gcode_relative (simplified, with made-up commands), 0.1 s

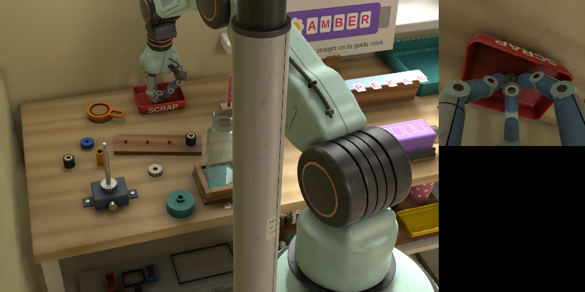R 656 -68 27, 7 0 -100, 43 90 3, 19, tips 0 -17 146, 15 9 146, -16 9 146. Base. Camera -378 503 889, 60 -45 -66, -56 -83 5

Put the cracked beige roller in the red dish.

G91 G1 X0.0 Y0.0 Z0.0 A0.0 B0.0 C0.0 S17.4
M100 (thumb) 0.0 -2.6 0.5
M100 (index) 3.0 1.5 1.0
M100 (middle) -3.0 2.0 1.0
